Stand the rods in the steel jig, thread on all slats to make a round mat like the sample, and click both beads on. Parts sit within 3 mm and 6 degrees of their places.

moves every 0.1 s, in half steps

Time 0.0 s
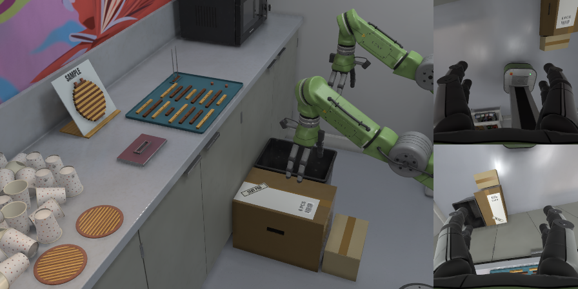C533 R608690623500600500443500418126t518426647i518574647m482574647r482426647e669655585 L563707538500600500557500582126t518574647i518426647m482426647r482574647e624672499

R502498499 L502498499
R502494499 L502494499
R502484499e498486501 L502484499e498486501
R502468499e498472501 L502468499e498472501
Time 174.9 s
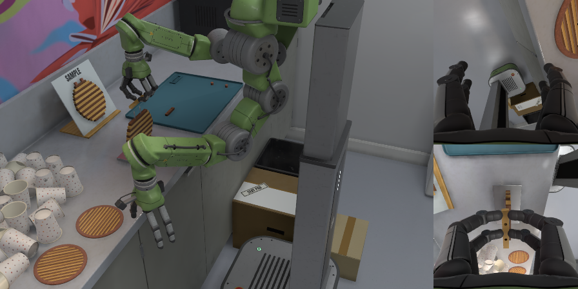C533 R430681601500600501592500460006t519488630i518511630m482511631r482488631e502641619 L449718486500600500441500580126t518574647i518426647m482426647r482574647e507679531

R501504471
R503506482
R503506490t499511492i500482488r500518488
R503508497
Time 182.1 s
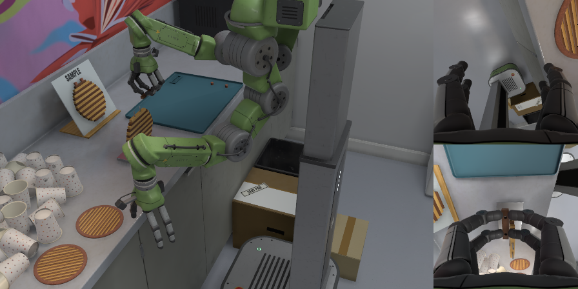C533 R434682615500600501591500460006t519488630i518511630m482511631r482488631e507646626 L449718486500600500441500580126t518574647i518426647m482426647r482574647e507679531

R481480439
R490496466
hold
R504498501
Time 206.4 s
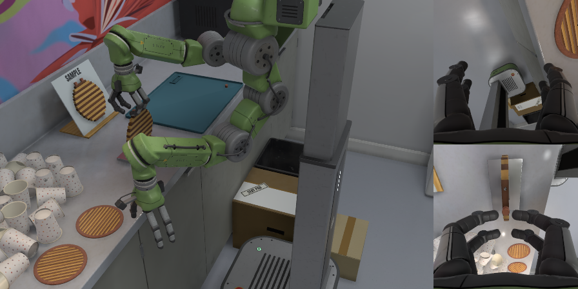C533 R424683584500600500591500460020t519482631i518518630m482517631r482482631e495639609 L449718486500600500441500580126t518574647i518426647m482426647r482574647e507680531

hold
hold
hold
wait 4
R504504501
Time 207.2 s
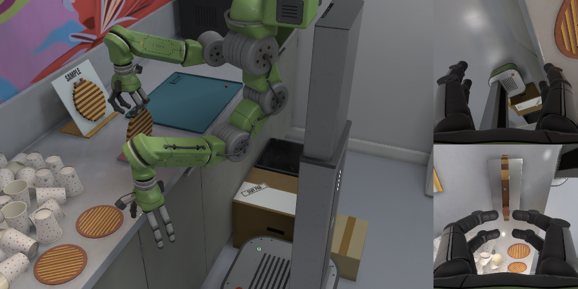C533 R424684584500600500591500460020t519482631i518518630m482518631r482482631e495639609 L449718486500600500441500580126t518574647i518426647m482426647r482574647e507680531

R504512501
R504516501
R504514501
R504508501
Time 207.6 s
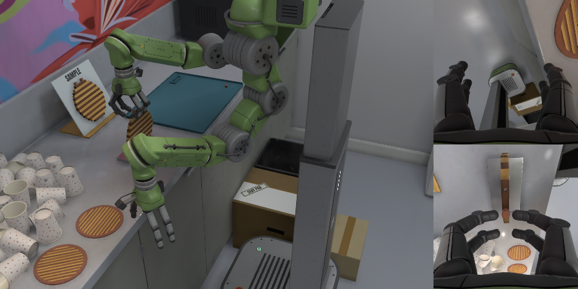C533 R424687584500600500592500460020t519482631i518518630m482518631r482482631e495641609 L449718486500600500441500580126t518574647i518426647m482426647r482574647e507680531

hold
hold
Rt500504500i500498500m500497500r500503500
Rt500506500i500495500m500495500r500505500
Rm500495500r500505500
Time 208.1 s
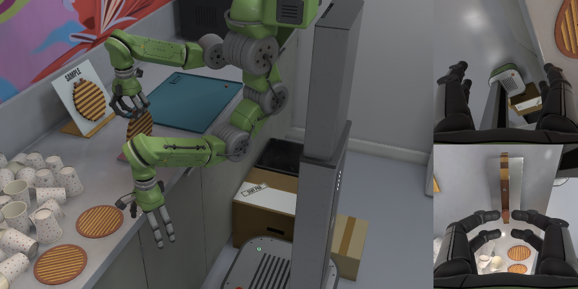C533 R424687584500600500592500460013t519486631i518516630m482515631r482485631e495642609 L449718486500600500441500580126t518574647i518426647m482426647r482574647e507680531

Rt500504500i500495500m500495500r500505500
Rt500503500i500495500m500495500r500505500
Rt500498500i500501500m500495500r500505500
Ri500501500m500495500r500505500
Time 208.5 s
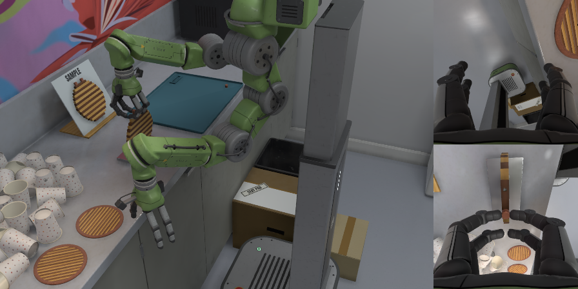C533 R424687584500600500591500460011t519487631i518514631m482510631r482490631e495642609 L449718486500600500441500580126t518574647i518426647m482426647r482574647e507680531

Rm500495500r500505500
Rt500501499i500499499m500499499r500501499
Rt500505498i500494497m500496497r500504497
Rt500503500i500497500m500497500r500503500
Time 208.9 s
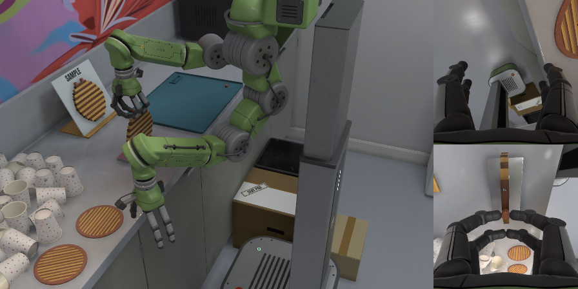C533 R424687584500600500591500460010t519487630i518513630m482507630r482493630e495642609 L449718486500600500441500580126t518574647i518426647m482426647r482574647e507680531

Rt500501500i500499500m500499500r500501500
Rt500503499i500495498m500495498r500505498
Rt500506496i500490494m500491494r500509494
Rt500507495i500489493m500489492r500511492
Rt500508495i500488494m500489493r500511493
Rt500508496
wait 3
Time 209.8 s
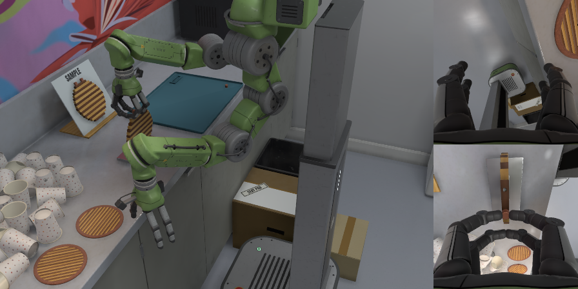C533 R424687584500600500591500460008t519489630i518512630m482506630r482494630e495642609 L449718486500600500441500580126t518574647i518426647m482426647r482574647e507680531

hold
R503494503
R503490503
R504490501
Rt500506497i500490495m500491495r500510495
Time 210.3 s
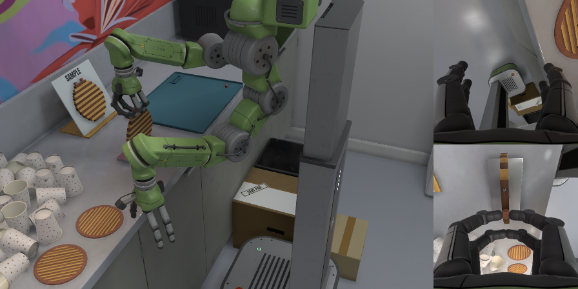C533 R424686584500600500591500460008t519489630i518512631m482506630r482494630e495641609 L449718486500600500441500580126t518574647i518426647m482426647r482574647e507680531

Rt500504498i500494497m500494497r500506497
Rt500503498i500495497m500495497r500505497
Rm500495497r500505497
R501500502
